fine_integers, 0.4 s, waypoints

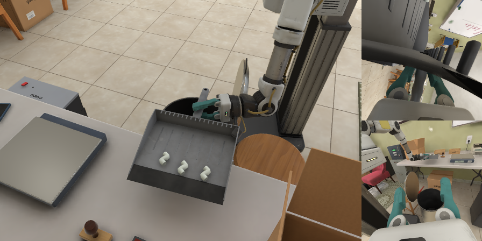R 426 -80 998, -19 98 -7, 97 20 11, 72. L 355 614 884, 98 21 -8, 8 2 100, 21. Camera 334 1188 1457, 8 -68 -73, -99 -12 0
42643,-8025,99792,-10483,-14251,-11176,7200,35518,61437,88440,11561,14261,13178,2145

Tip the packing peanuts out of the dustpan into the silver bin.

42641,-8041,99796,-10475,-14252,-11189,7200,35867,60977,88497,11530,14225,13340,25
